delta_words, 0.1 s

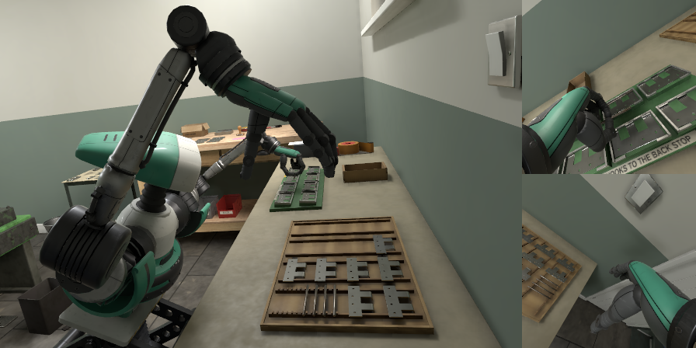R 20 130 520, -1 100 0, 99 1 -17, 96, tips 15 -12 123, 21 106 124, 4 106 125, -13 107 122, -28 104 102. L 89 394 1429, 13 97 -19, -97 17 19, 0, tips 18 -38 106, 20 -53 108, 6 -45 65, -10 -42 58, -22 -41 52. Base. Camera 1304, -3 25 97, 99 13 0

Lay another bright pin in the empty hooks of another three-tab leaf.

R right 0 L right 6 down 2 away 50 tipaway 0t501496498i500504497m500500500r500500500l500500500 B500500500
